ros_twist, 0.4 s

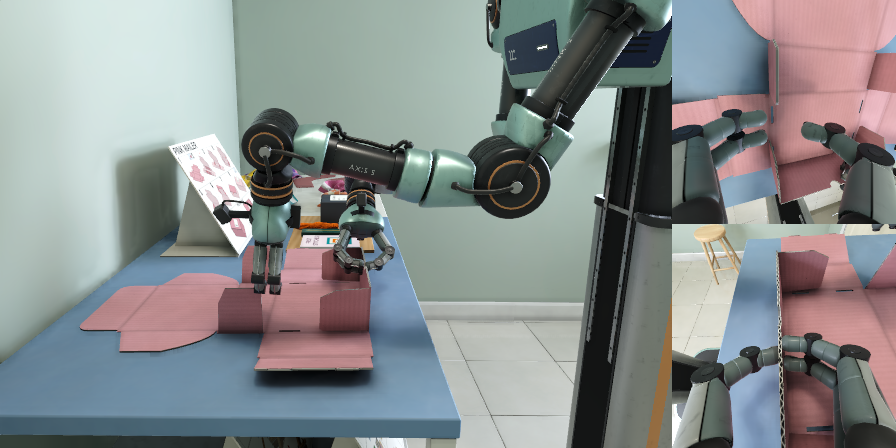R 390 -25 57, 0 77 -64, 100 1 2, 0, tips 0 -10 128, 12 5 129, -12 5 129. L 541 120 95, 7 -29 -96, -2 -96 29, 33, tips 0 26 130, 12 -24 130, -12 -24 131. Base. Camera 434 872 373, 1 -97 -24, -100 -1 0

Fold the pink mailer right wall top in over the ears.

right_twist: {linear: {x: 0.000, y: 0.000, z: 0.000}, angular: {x: 0.00, y: 0.00, z: 0.00}}
right_gripper: {position: 0.000}
right_thumb: {thumb_x: 0.000, thumb_y: 0.000, thumb_z: 0.000}
right_index: {index_x: 0.000, index_y: 0.000, index_z: 0.000}
right_middle: {middle_x: 0.000, middle_y: 0.000, middle_z: 0.000}
left_twist: {linear: {x: 0.154, y: 0.002, z: -0.015}, angular: {x: 0.18, y: -0.11, z: 0.02}}
left_gripper: {position: 0.034}
left_thumb: {thumb_x: 0.000, thumb_y: 0.000, thumb_z: 0.000}
left_index: {index_x: 0.000, index_y: 0.000, index_z: 0.000}
left_middle: {middle_x: 0.000, middle_y: 0.000, middle_z: 0.000}
cmd_vel: {linear: {x: 0.000, y: 0.000}, angular: {z: 0.000}}
